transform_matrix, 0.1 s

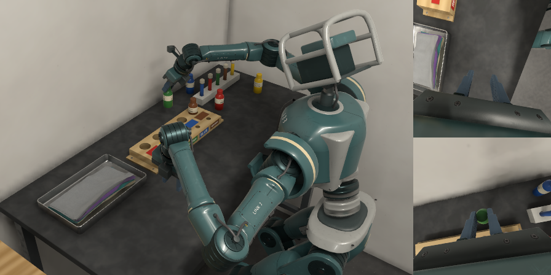R 668 -101 142, 54 -4 -84, -4 -100 1, 23. L 307 361 171, 17 -20 -96, -98 1 -18, 38. Base. Camera -274 1147 1031, 42 -69 -58, -84 -54 4
right matrix: 0.841 -0.044 0.540 0.668 -0.029 -0.999 -0.036 -0.101 0.541 0.015 -0.841 0.142; gripper: 0.023
left matrix: -0.041 -0.984 0.175 0.307 -0.980 0.005 -0.201 0.361 0.197 -0.179 -0.964 0.171; gripper: 0.038
base: 0.000 0.000 0.000

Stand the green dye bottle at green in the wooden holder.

right matrix: 0.841 -0.044 0.539 0.653 -0.030 -0.999 -0.035 -0.076 0.540 0.013 -0.842 0.145; gripper: 0.019
left matrix: -0.041 -0.984 0.175 0.307 -0.980 0.005 -0.201 0.361 0.197 -0.180 -0.964 0.171
